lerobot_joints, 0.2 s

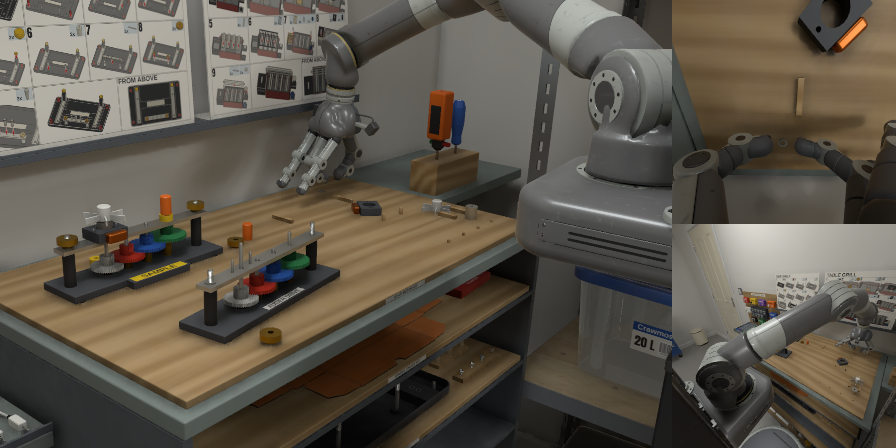R joints 39 66 32 59 -51 67 -110, 746 -286 924, 10 -1 -100, 11 99 0, 25, tips 0 -26 158, 30 125 157, 0 23 160, -30 119 162. Torso joints 835. Base. Camera -183 1071 1375, 53 -79 -32, -82 -57 4
{"j1.pos": 38.5, "j2.pos": 65.8, "j3.pos": 32.1, "j4.pos": 59.2, "j5.pos": -51.3, "j6.pos": 67.3, "j7.pos": -109.8, "grip.pos": 17, "thumb_x.pos": 0.0, "thumb_y.pos": -25.5, "thumb_z.pos": 158.2, "index_x.pos": 30.3, "index_y.pos": 124.5, "index_z.pos": 157.1, "middle_x.pos": 0.0, "middle_y.pos": 23.0, "middle_z.pos": 159.9, "ring_x.pos": -30.3, "ring_y.pos": 118.9, "ring_z.pos": 162.1, "t1.pos": 835.1, "forward.pos": 0.0, "left.pos": 0.0, "turn_left.pos": 0.0}

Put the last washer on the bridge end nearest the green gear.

{"j1.pos": 38.2, "j2.pos": 66.4, "j3.pos": 32.0, "j4.pos": 58.3, "j5.pos": -51.4, "j6.pos": 67.5, "j7.pos": -110.0, "grip.pos": 17, "thumb_x.pos": 0.0, "thumb_y.pos": -25.9, "thumb_z.pos": 158.0, "index_x.pos": 30.3, "index_y.pos": 124.1, "index_z.pos": 157.2, "middle_x.pos": 0.0, "middle_y.pos": 23.8, "middle_z.pos": 160.0, "ring_x.pos": -30.3, "ring_y.pos": 124.4, "ring_z.pos": 156.5, "t1.pos": 835.0, "forward.pos": 0.0, "left.pos": 0.0, "turn_left.pos": 0.0}
